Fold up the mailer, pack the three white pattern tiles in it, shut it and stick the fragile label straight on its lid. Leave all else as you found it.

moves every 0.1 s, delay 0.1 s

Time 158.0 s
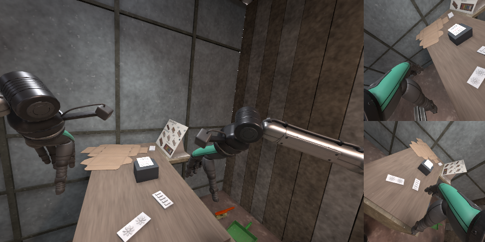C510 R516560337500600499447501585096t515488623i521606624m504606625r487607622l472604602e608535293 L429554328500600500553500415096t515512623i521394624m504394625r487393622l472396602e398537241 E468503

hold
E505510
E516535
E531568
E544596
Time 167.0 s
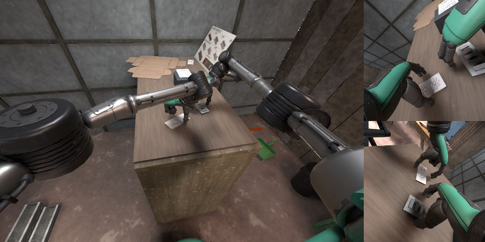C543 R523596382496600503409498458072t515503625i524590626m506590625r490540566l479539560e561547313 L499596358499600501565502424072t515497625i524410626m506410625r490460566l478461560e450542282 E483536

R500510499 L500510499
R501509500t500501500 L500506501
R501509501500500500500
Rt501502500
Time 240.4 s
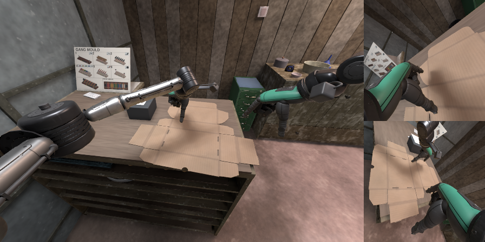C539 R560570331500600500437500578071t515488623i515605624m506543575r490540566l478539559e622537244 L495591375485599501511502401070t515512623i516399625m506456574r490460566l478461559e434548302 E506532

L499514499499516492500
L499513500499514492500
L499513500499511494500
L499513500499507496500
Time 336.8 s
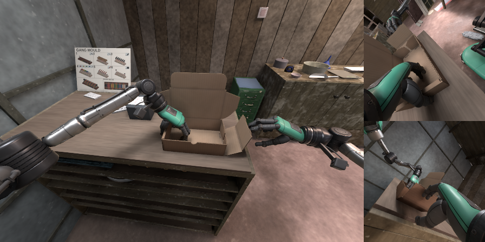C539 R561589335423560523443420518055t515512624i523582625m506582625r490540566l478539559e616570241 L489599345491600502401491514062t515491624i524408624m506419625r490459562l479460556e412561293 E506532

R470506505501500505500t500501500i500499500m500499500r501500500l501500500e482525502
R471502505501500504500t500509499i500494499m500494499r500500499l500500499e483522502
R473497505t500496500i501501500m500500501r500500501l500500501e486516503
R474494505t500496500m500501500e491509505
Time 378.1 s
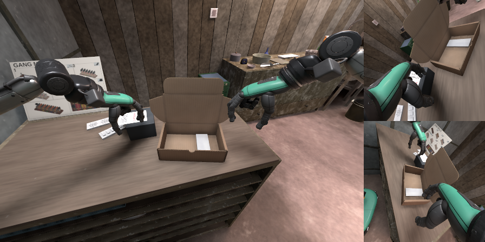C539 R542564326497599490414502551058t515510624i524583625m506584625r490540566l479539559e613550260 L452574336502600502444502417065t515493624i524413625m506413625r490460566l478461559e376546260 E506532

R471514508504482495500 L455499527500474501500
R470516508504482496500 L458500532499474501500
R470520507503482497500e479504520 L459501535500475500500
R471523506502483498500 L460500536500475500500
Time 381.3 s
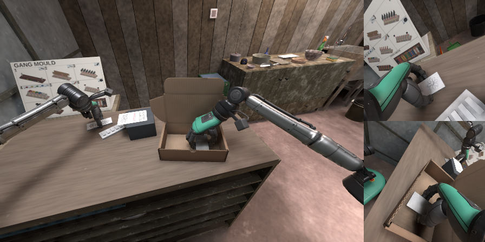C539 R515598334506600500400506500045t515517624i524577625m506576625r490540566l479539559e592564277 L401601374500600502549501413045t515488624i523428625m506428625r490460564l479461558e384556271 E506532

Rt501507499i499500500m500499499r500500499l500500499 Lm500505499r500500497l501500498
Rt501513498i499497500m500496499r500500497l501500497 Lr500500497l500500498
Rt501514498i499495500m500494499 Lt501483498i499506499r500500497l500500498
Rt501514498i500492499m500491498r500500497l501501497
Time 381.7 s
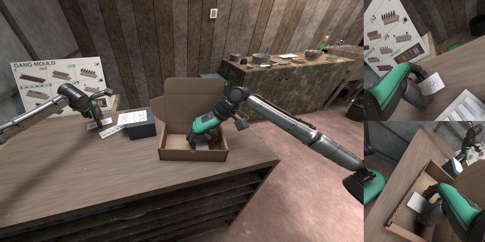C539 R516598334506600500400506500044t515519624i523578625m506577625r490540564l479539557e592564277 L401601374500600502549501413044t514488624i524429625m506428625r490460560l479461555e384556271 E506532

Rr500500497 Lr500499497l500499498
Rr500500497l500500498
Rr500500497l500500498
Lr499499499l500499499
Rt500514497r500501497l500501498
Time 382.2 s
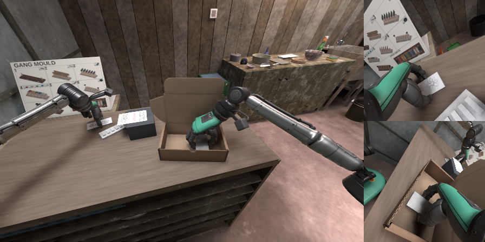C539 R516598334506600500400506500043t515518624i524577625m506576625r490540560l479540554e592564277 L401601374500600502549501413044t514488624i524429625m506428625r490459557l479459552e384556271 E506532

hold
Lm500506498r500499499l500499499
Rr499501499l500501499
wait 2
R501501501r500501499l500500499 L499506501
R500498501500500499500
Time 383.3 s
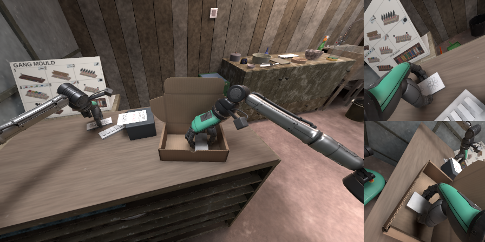C539 R514596334506600500400506502043t515518624i524577625m506576625r490543556l478542551e592563277 L401601373500600502549501413044t514488624i524429625m507428625r490458556l478458551e384556270 E506532

R495504499 L500500500
R498506500t501511499i499495500m500494499 L500495500
Rt500504500i500498500m500498500 L499483501
Rt500499500i500501500m500501500 L499471501
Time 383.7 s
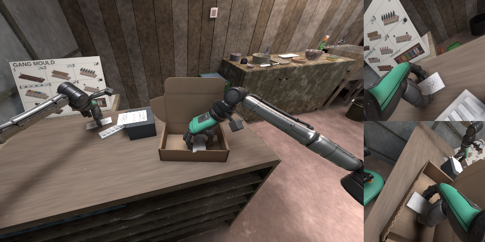C539 R513598333507600500400507504044t515518624i524577625m506576625r490543556l478542551e591564276 L401600373499600501549501413044t514487624i524428625m507428625r490458556l478458551e384556270 E506532

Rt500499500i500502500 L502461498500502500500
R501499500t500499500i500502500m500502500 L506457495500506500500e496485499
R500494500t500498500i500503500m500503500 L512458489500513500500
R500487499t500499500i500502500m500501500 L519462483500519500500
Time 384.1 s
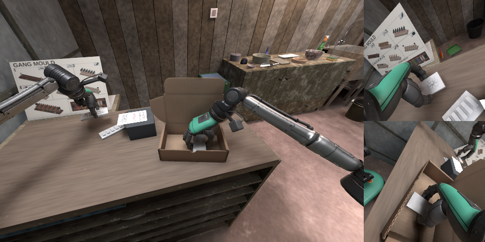C539 R513598333507600500400507504048t515516624i524579625m506579625r490543556l478542551e591564276 L402584372499600502544502410044t514487624i524428625m507428625r490458556l478458551e383552270 E506532

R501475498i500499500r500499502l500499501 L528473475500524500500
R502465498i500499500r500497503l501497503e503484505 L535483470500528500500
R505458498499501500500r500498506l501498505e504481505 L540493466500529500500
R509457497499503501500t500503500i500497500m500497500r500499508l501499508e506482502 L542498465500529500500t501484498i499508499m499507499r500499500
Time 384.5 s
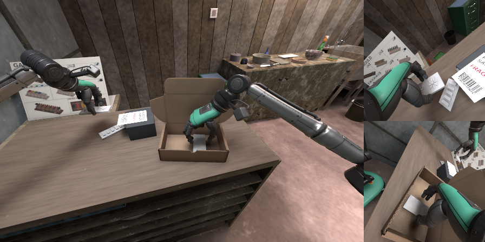C539 R514587333507600500400507504049t515515624i524579625m506579625r490540559l478539553e592560278 L414574362499600502510502401032t515479623i523432624m507432624r490458556l478458551e379547264 E506532

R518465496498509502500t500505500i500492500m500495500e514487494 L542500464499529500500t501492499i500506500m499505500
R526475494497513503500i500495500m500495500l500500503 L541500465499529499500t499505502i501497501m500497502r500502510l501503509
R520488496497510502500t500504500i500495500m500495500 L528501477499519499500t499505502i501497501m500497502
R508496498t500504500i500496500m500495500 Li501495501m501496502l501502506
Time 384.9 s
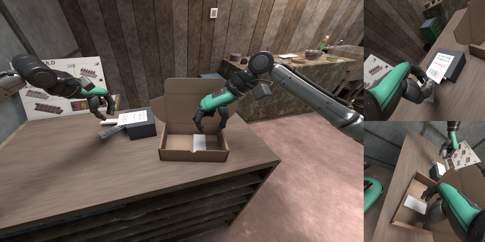C539 R522574331504600497402505517039t515519624i524573625m506574625r490540566l479539560e597554276 L431574348500600502471502404023t515472623i523435625m506434624r490459561l479460556e375544257 E506532

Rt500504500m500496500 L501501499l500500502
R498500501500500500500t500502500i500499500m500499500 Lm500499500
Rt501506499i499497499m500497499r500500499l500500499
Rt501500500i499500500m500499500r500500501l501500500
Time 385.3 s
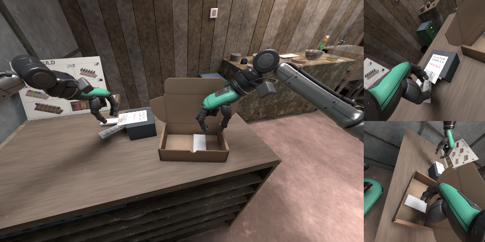C539 R522573330504600496402505519032t515523624i524570625m506570625r490540566l478539560e599554274 L432574346500600502468502405028t515475624i524432625m506432626r490460566l479461560e375543256 E506532

Rt500501500r500500501 Lt500501500i500499500m500499500
R504498499500502500500t500499500i500501500 L499500501500497500500t500507500i500493500m500493500
R508496498499504501500i501500500 L497502502500493500500t500512500i500488500m500488500
R517492497498509502500 L495504504500487500500t500513500i500487500m500487500
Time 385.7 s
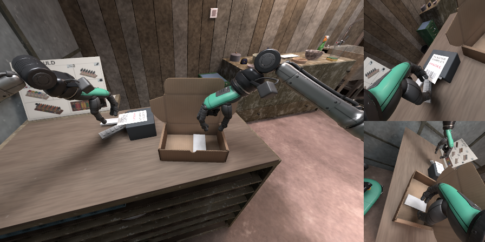C539 R523573330504600496402504520029t515525624i523569625m506569625r490540566l479539560e599554274 L432574347501600502471502404036t515479624i524427625m506427626r490460566l478461560e375543256 E506532

R526488495497513503500 L492506506500481500500
R532485494496516504500 L490507508500476500500
R534484493495518504500 L489508509500473500500
R535483493495519504500 L489509509500471500500
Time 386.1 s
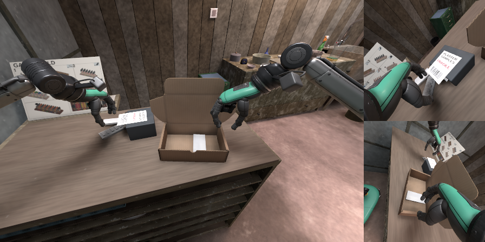C539 R533568328497600491408501539029t515524624i524569625m506569625r490540566l479539560e606553268 L428576350500600502500502400058t515490624i524417625m506417625r490460566l478461560e375545258 E506532

R535483493495518504500 L488509509499471500500
R535483493495518504500 L488509509499472500500
R535483493496518504500 L488508509500472501500
R534483493496518504500 L489508509500473501500
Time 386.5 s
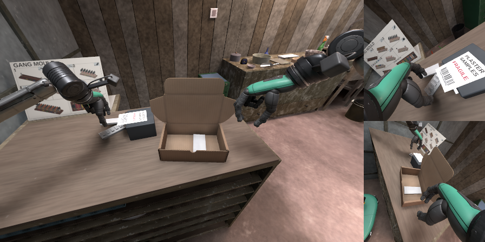C539 R547561325488598486421500562029t515524624i524569625m506569625r490540566l479539560e615550257 L423580353500600501540500408058t515490624i524417625m506417625r490460566l478461560e379549264 E506532

R532485493496517503500 L490508508500474500500
R525488494496513503500e511489479 L492507507499480500500
R517492496497509502500 L494504505499486500500e507502510
R509495498499505501500 L496502502500492501500
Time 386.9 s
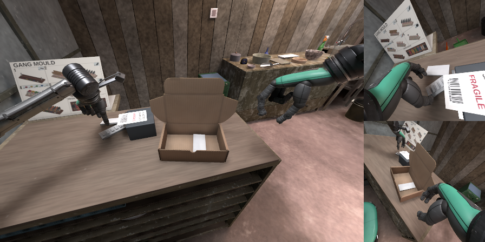C539 R559555322480597484437500577029t515524624i524569625m506569625r490540566l479539560e621546246 L419583357500600500567500426058t515490624i524417625m506417625r490460566l478461560e384553271 E506532

R504497499500502500500
hold
L500500500
hold
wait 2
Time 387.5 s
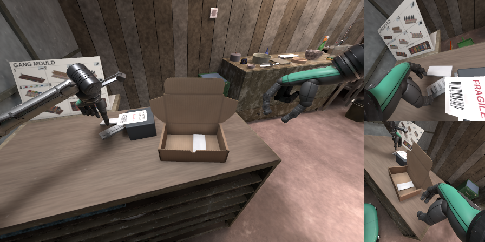C539 R561554322480597484439500579029t515524624i524569625m506569625r490540566l479539560e622545244 L419584357499600500571501429058t515490624i524417625m506417625r490460566l478461560e385553273 E506532

hold
hold
R499500500 L499500500
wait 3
R500499500 L500510500
L500522502500501499500
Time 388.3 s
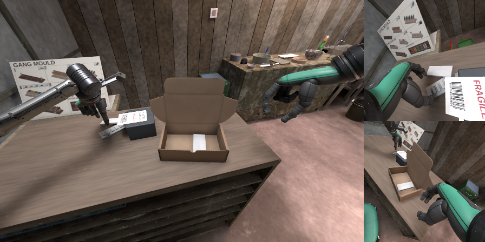C539 R560554322480597484439500579029t515524624i524569625m506569625r490540566l479539560e622545244 L419584357499600500571501429058t515490624i524417625m506417625r490460566l478461560e385553272 E506532

L500531503
L500532502500501500500
R500500500 L501527501
L500520500t500496500i500503500m500503500
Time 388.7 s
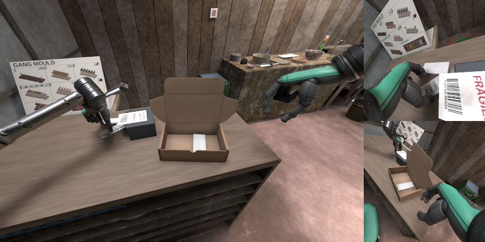C539 R560554322480597484439500579029t515524624i524569625m506569625r490540566l479539560e622545245 L419595358500600500570500428058t515490624i524417625m506417625r490460566l478461560e385556271 E506532

L500512500t500490500i500508500m500509500
L500507500t500487500i500512500m500512500
L500503500t500492500i500508500
Lt501498500i499499500m500500499l500500499
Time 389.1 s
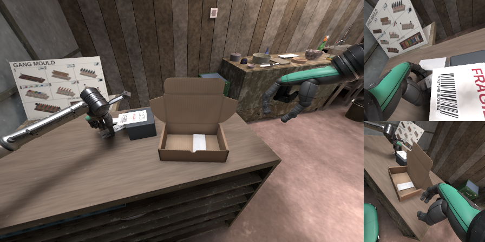C539 R560554322480597484439500579029t515524624i524569625m506569625r490540566l479539560e622545245 L419601358500600500570500428044t515483624i524424626m506423626r490460566l478461560e385558271 E506532

Lt501493499i499500499m500501498r500500497l501500497
Lt501490498i499502499m500503498
Lt501492499i500504499r500500497l501499497
Lt501490498i500506499m500507499r500500497l501500497
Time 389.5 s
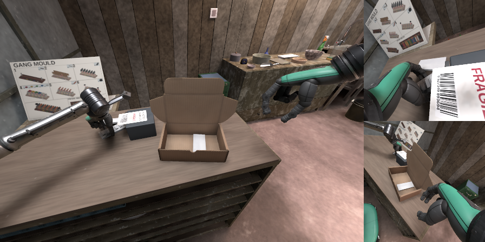C539 R560554322480597484439500579029t515524624i524569625m506569625r490540566l479539560e622545245 L419601358500600500570500428043t515481624i524423625m506423625r490460563l479461557e385558271 E506532

Ll500500498
Lr500500497l500500498
Lt501489499l500500498
Li499505500r500499497l500499498
hold
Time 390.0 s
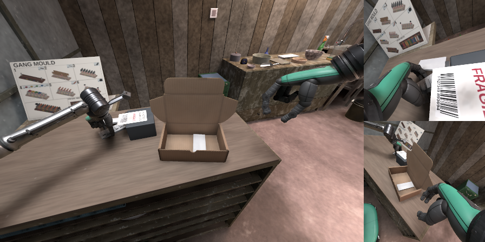C539 R560554322480597484439500579029t515524624i524569625m506569625r490540566l479539560e622545245 L419601358500600500570500428042t515482624i524425625m507424625r490460559l479460554e385558271 E506532

hold
L499500499r500499498l500499498
L497498496
L493497493
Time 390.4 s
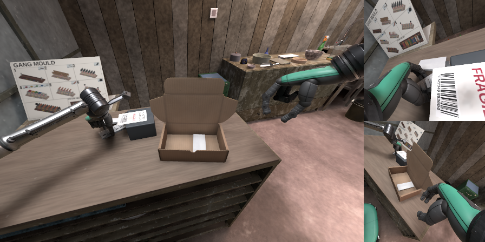C539 R560554322480597484439500579029t515524624i524569625m506569625r490540566l479539560e622545245 L418601358500600500570500428042t515482624i524425625m507424625r490458557l478459551e385558270 E506532

L490496491501502500500r499498499
L483496495501506499500
L475494501501509498500
L470493505502511498500
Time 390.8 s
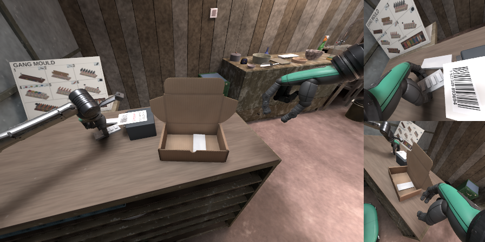C539 R560554322480597484439500579029t515524624i524569625m506569625r490540566l479539560e622545245 L413599356501600501566500425042t515482624i524425626m507424625r490457556l478459551e381555266 E506532

L470493506502513498500
L473494510502514498500
L477496514501516497500
L481498518501517497500
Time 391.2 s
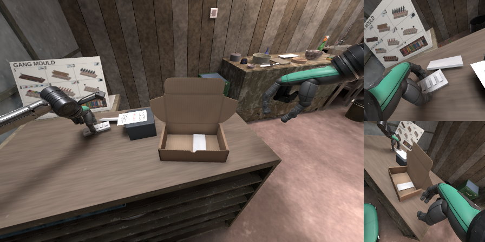C539 R560554322480597484439500579029t515524624i524569625m506569625r490540566l479539560e622545245 L402597359504600503550500413042t515482624i524425626m507424625r490457556l478459551e376550258 E506532

L484498521501518498500
L485499522501518498500
L486500521501518498500
L487501519502516498500
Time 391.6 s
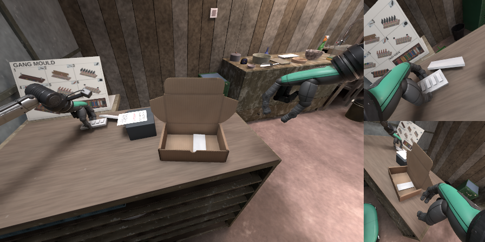C539 R560554322480597484439500579029t515524624i524569625m506569625r490540566l479539560e622545244 L395597368508600501526499404042t515482624i524425626m507424625r490457556l478459551e377550260 E506532

L489502515502513499500e505501510
L494505509501508500500e504501507
L497506503t500492499i500504500m500504500
Lt500497500i500501500m500501500
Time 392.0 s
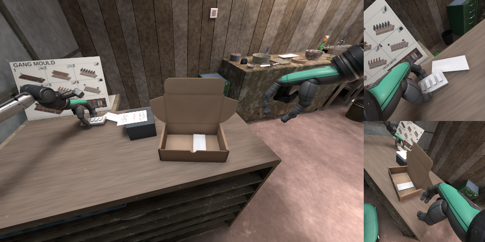C539 R560554322480597484439500579029t515524624i524569625m506569625r490540566l479539560e622545244 L391599373510599501511500401042t515482624i524424626m507424625r490457556l478459551e379552264 E506532

L500502499t500501500i500499500m500499500
Lt500501500i500499500
Lt500502500i500498500m500498500
Lt500502500i500497500m500498500
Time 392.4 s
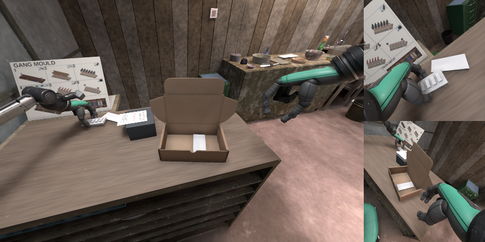C539 R560555322480597484439500579029t515524624i524569625m506569625r490540566l479539560e622545245 L391600373510600501511500401045t515483624i524423626m507423625r490457556l478459551e379552264 E506532

Lt500505500i500495500m500495500r500501501l500501501
Lm500497500r500501502
L500499500r500502506l500501504
Lr500501504
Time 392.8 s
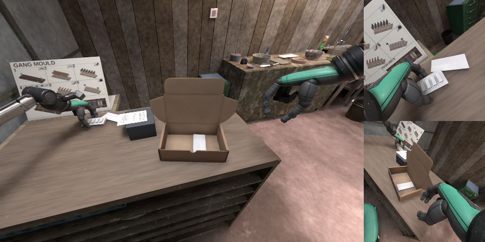C539 R560555322480597484439500579029t515524624i524569625m506569625r490540566l479539560e622545245 L391600373510600501511500401054t515488624i524418626m507419625r490458557l478459552e379552264 E506532

Lr500501506l501501506
Lr500501505
L501500500r500501503l501501504
L503501500r500500502
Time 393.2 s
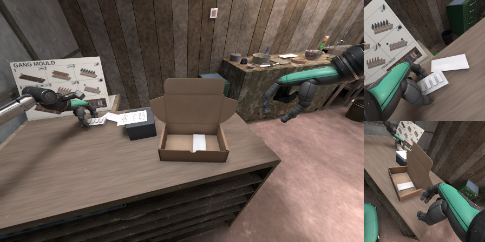C539 R560555322480597484439500579029t515524624i524569625m506569625r490540566l479539560e622545245 L391600373510600501511500401055t515489624i524418626m507419625r490460565l478461558e379552264 E506532

L505502500t500497500i500503500m500503500r500500501
L505503500t500491500i500508500m500509500
L505503500t500488500i500512500m500512500
L504501500t500489500i500506500m500505500
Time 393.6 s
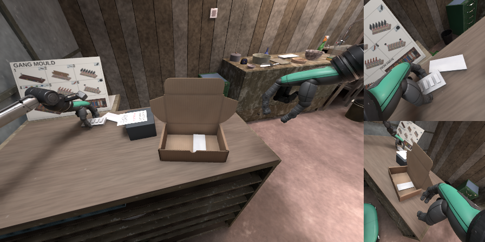C539 R560555322480597484439500579029t515524624i524569625m506569625r490540566l479539560e622545245 L393601373510600501511500401045t515484625i524424626m507424626r490460566l479461560e380552264 E506532

L502501500t500499499i500501499m500501499
Lt501494499i499502499m500503499r500500499l500500499
Lt501489498i499505499m500505498r500500497l501500497
Lt501487498i499506499m500506499
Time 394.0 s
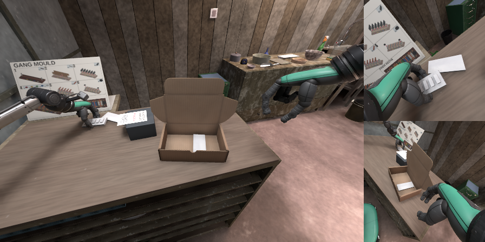C539 R560555322480597484439500579029t515524624i524569625m506569625r490540566l479539560e622545245 L394601373510600502511500401044t515484624i524425625m507425625r490460565l478461559e380553264 E506532

Lr500500497l501499497
Lr500500497l501499497
hold
Lr500500497l500500498
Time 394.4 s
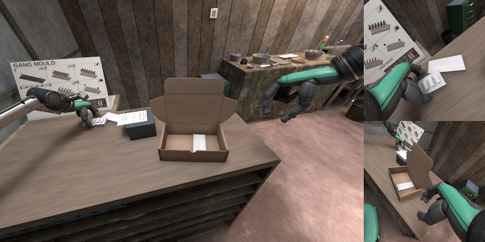C539 R560555322480597484439500579029t515524624i524569625m506569625r490540566l479539560e622545245 L394601373510600502511500401042t515483624i524426625m507425625r490460561l479460555e380553264 E506532

hold
Lr500499497l500500498
hold
L500500500
L500498500r500499499l500499499
L500495499
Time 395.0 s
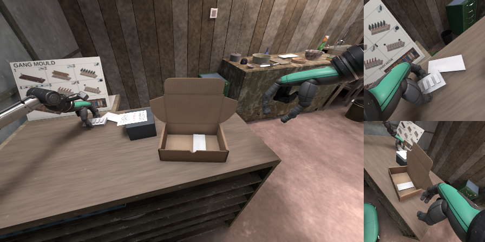C539 R560555322480597484439500579029t515524624i524569625m506569625r490540566l479539560e622545245 L394601373510600501511500401042t515483624i524426625m507425625r490459557l479460552e380553264 E506532

L502489495500503500500
L505483488500506500500t501489498r500499499l500499499
L512479477500511500500
L517478468500516501500r499499499
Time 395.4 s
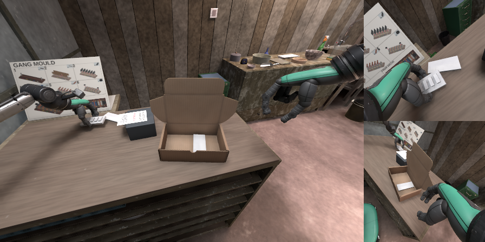C539 R560555322480597484439500579029t515524624i524569625m506569625r490540566l479539560e622545244 L395596370510600501505500400042t515483624i524426625m507425625r490458556l478459551e379551262 E506532

L523480461500519501500
L528484458500520501500t501490499
L530487456500521501500
L531488456500522501500
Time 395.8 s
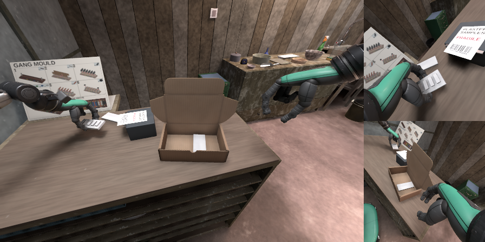C539 R560555322480597484439500579029t515524624i524569625m506569625r490540566l479539560e622545245 L405589354507600499479501402043t515483624i524426625m507425625r489457556l478458551e373543251 E506532

L532488458499522501500
L535488462499521500500
L541489471500521500500
L546489481500522500500
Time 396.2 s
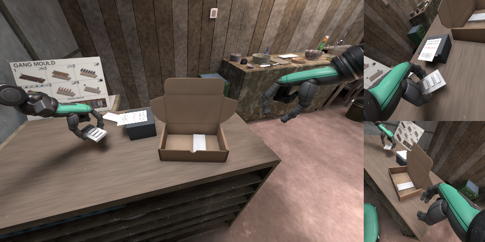C539 R560555322480597484439500579029t515524624i524569625m506569625r490540566l479539560e622545245 L418584337505600497451500413043t515483624i524426625m507425625r489457556l478458551e371534241 E506532

L551490489500522501500
L553490494500521501500
L554490496501521500500
L554490497501521500500e515526540
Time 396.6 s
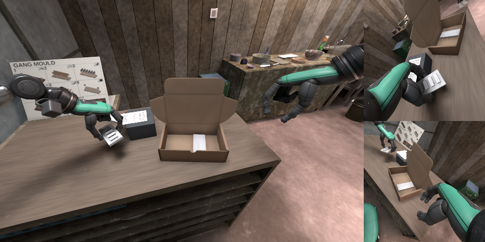C539 R560555322480597484439500579029t515524624i524569625m506569625r490540566l479539560e622545245 L439580333503600497427500432043t515483624i524426625m507425625r489457556l478458551e372540248 E506532

L554492498501521501500t500489499i500505500e520525543
L554494501501521501500e526523546
L554498503501521500500e532522546
L555499505501521500500e536518545
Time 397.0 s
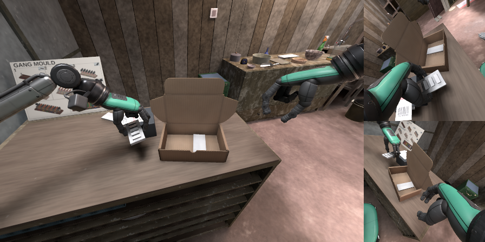C539 R560554322480597484439500579029t515524624i524569625m506569625r490540566l479539560e622545245 L462577333501600498409500458043t515483624i524426626m507425626r489457556l478458551e380550266 E506532

L555501505501520500500e539514542
L554502505501520500500e541510538
L550505504501520500500
L546507504502518500500
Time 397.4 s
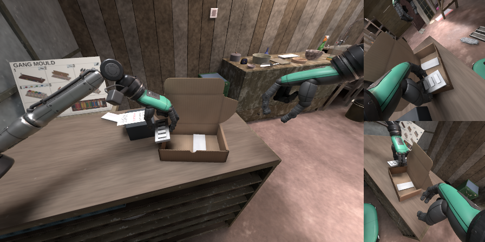C539 R560555322480597484439500579029t515524624i524569625m506569625r490540566l479539560e622545245 L484578335500600499401500486043t515483624i524426626m507425626r489457556l478458551e396557284 E506532

L534507503501513500500
L522504502501508499500
L510502500501504499500
L504500500
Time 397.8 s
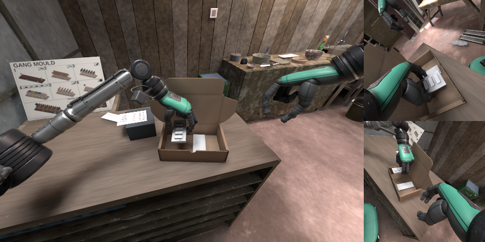C539 R560555322480597484439500579029t515524624i524569625m506569625r490540566l479539560e622545244 L497580336500600500400500504043t515483624i524426626m507425626r489457556l478458551e409559292 E506532

hold
L500499500500500500500
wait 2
L499509502500498499500
L499520503500495499500
